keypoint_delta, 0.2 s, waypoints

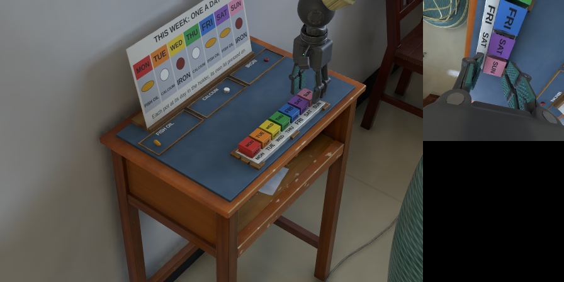R 231 1075 1405, 0 100 0, -77 0 64, 49. Camera 1929, -1 66 75, 100 1 0

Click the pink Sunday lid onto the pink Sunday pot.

R500494500500501500500500500
